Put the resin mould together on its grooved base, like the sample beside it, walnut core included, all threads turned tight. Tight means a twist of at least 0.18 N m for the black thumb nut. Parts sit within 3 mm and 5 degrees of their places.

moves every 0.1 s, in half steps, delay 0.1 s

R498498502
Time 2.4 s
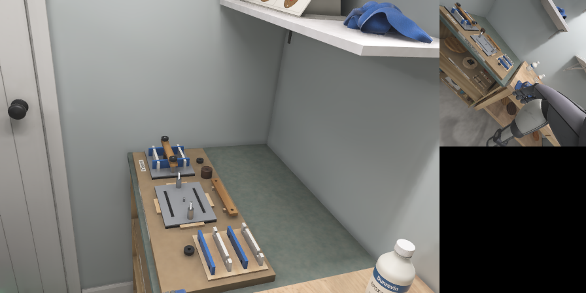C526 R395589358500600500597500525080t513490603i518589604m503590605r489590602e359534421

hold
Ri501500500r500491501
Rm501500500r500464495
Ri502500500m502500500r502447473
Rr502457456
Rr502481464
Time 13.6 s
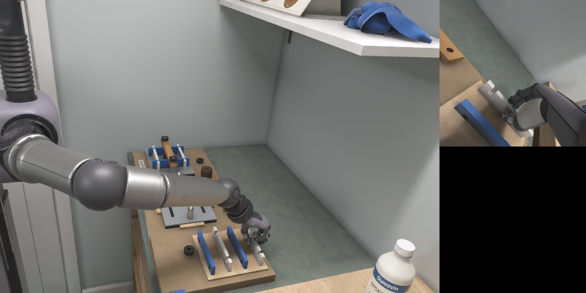C526 R536654426501600500595499530003t513533603i519549605m506549605r492534554e456584378

Ri499491497
Rr500500498
Rr500500498
Rr500500498
hold
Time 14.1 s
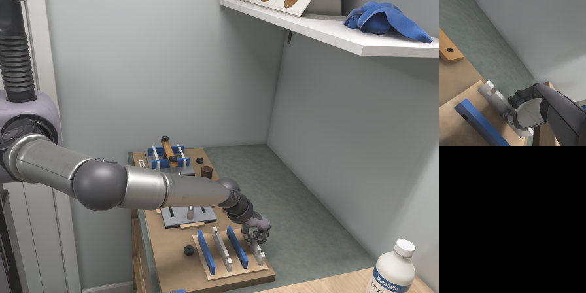C526 R536654426501600500595499530003t513533604i520548605m506549605r492534550e456584378

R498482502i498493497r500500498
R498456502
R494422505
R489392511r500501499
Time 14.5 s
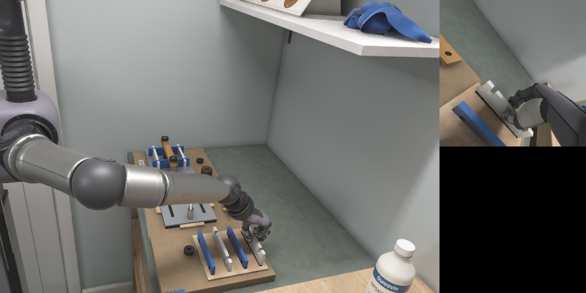C526 R536649426501600500595499530003t513533604i519549605m506549605r492534548e455583377

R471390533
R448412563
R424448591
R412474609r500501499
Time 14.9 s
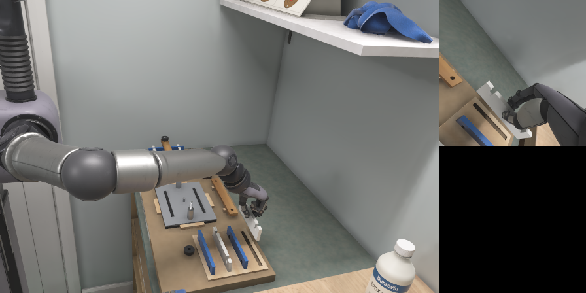C526 R529634434501600500595499530000t513538602i519546604m506545603r492535548e453577376

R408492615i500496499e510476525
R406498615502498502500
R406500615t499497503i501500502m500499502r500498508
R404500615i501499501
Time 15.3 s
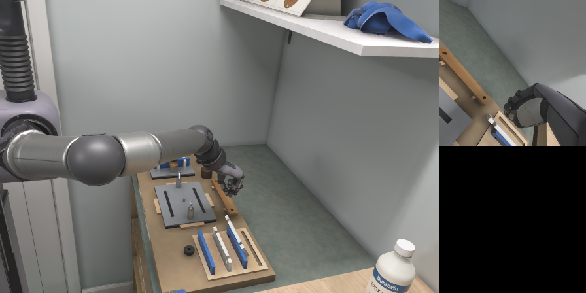C526 R514633453500600501595500531000t513538603i520546605m506544604r492535549e455572382

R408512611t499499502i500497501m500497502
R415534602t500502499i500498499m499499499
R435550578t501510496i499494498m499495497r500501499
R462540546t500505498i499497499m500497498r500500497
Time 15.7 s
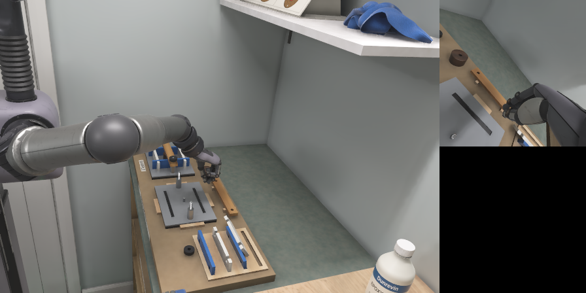C526 R500637470500600501595500531000t513537604i520544605m505543605r492534555e460568393

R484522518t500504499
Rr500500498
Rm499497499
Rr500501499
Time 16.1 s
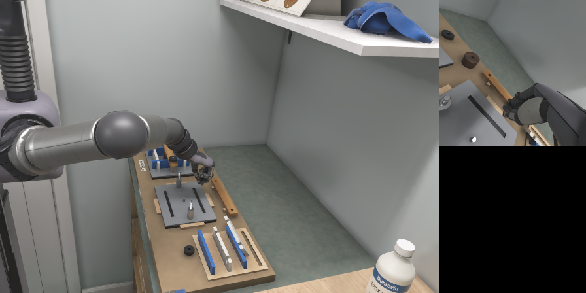C526 R499640472500600501595500531000t513537604i520544605m506543605r492534552e461569395

R500498500500500498500i500498499m499498499
R507498485501500492500t500500499i500501500m500502500r500500501
R517496466504500484500t500491500i501508500m501509500r500499503
R531496443508500475500t500486500i501511500m500513500r500499504
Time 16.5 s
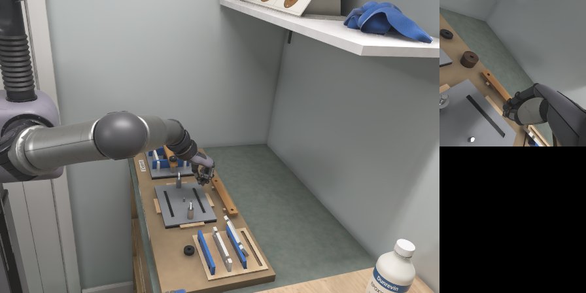C526 R500640470504600502595496531000t513535604i520546605m505545605r492534552e460569393

R539494424511500467500i500511500m500511500
R544498414512500461500t500492500
R546502411512500459500
R544512416512502461500
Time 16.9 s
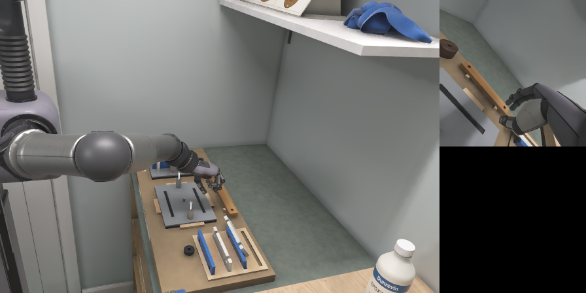C526 R508639457524597508592475530021t513523604i520556605m505556605r492533555e454576379

R541522424511500463500
R534528435509500465500
R527530447507500471500
R518526460506500477500
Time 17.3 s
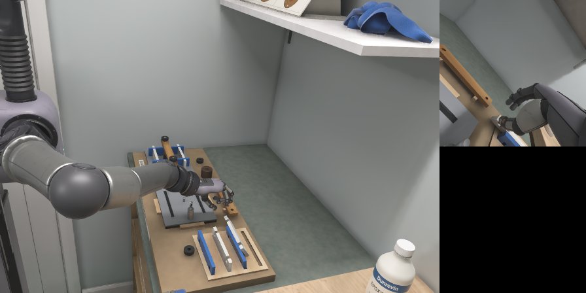C526 R515643445542590514585456528021t513522604i520557605m505556605r492533555e448586369

R512518475505500486500
R507510485
hold
R500500500500500498500
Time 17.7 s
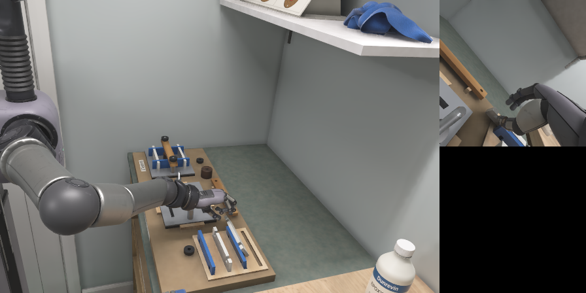C526 R516646442548586515582450527021t513522604i520557605m505556605r492533555e446589366

hold
hold
hold
hold
R506512501
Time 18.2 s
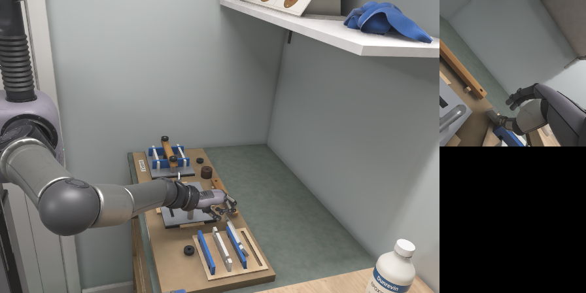C526 R516646442548586515582449527021t513522604i520557605m505556605r492533555e446589366

R514526503500500498500e513510509
R520534504e517512512
R521534506
R517530506
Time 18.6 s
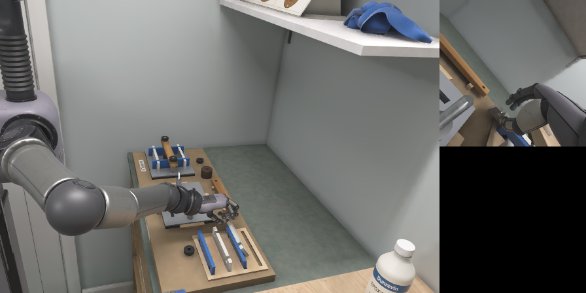C526 R519650442549586515582449527021t513522604i520557605m505556605r492533555e449591369

R513526507t500504500i500496500m500496500
R511520505t500506499i500496499m500497499
R506514503t500502500i500497500m500498500
R504508504t500506498i499496499m500497499
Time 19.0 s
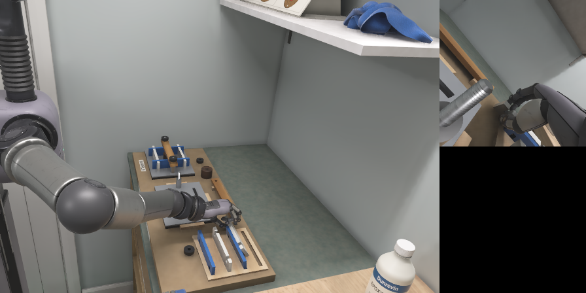C526 R521654443549586515581449527014t513526604i520553605m505553604r492533555e452591371

Rt501515495i499492498m500493498r500500498
Rt500501500i500499500m500499500r500501500
Rt501505499i500497499m500497499r500501498
Rt502513495i499492497m500493497r500500498
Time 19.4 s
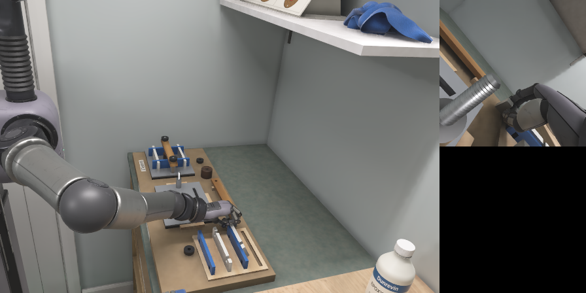C526 R522655443549586515581449527006t513531603i520550605m505550604r492534554e452592371

Rt502520491i498489496m499490496
Rr500500498
Rt502519491i498488496m499490496r500500498
Rt503519491m500490495r500500498
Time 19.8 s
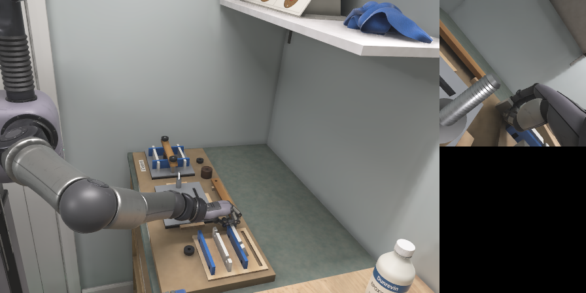C526 R522655443549586515582449527002t513534602i519549604m504549604r492534551e452592371

Rt503520491i498487495m500489495r500500498
Rr500500498
hold
Rr500501498
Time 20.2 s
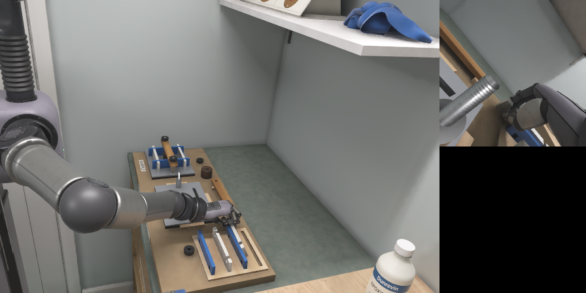C526 R522655443549586515581449527002t513533602i518548605m505548604r492534549e452592371

R498484500
R498460500
R496428504
R495400509t502521490r499501499
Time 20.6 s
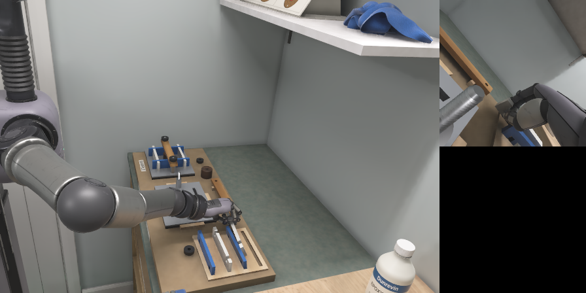C526 R522650443549586515582449527002t514533603i518549605m505548604r492535548e450590370

R483398530499500506500
R465416555494500519500
R447446583491500531500e529432552
R437472602487500537500e543428578
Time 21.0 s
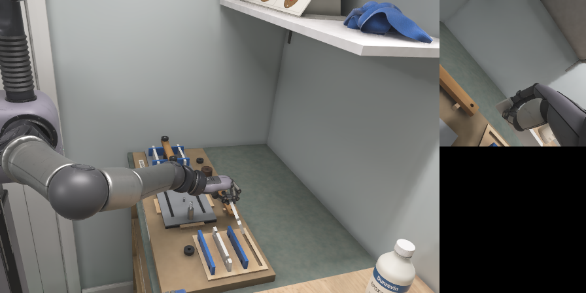C526 R517636450542590514585456528002t514533603i518549605m505548604r491536547e451581373

R432488611486500540500e547430596
R428496613486500541500e544434608
R428500613486500541500e539442615
R428504613486500541500e533454617
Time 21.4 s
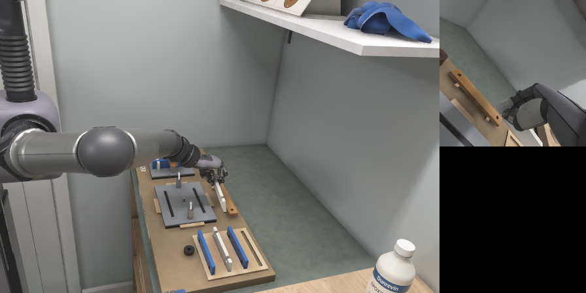C526 R506635468520598506593479530002t514533603i518549605m505548604r491536547e458569389

R435522600487500537500
R446546583491500529500t501520490
R463564556494500521500
R479574530
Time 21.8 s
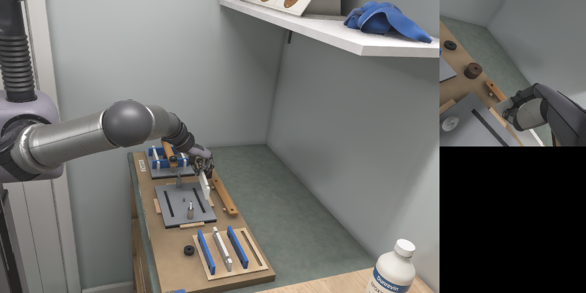C526 R496641483502600500595498531002t513533603i518549605m505548604r491536547e463567406

R491566511
R496550502
R498530500
hold
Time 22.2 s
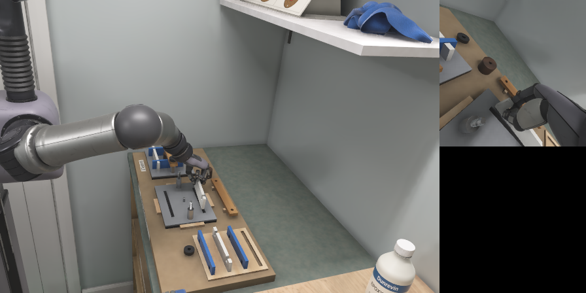C526 R495650484500600500595500531002t513533603i518549605m505548604r491536547e466571410

hold
hold
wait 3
R496506504496494504500
R494512505493486511500
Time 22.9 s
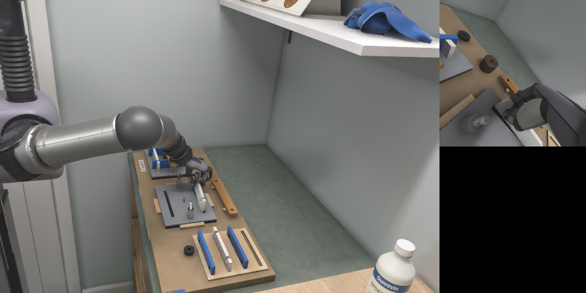C526 R495651484500600500595500531002t513533603i518549605m505548604r491536547e466572410

R494516505
R496512502495492507500
R500508498t500520490
R502504496
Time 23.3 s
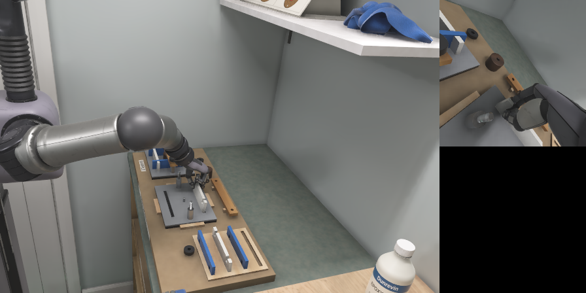C526 R495653484495600496593506536002t513533602i518549605m505548604r491536547e466572411

R504504498500500498500
R506504501502500496500
R506504503502500496500
R504504502503500492500
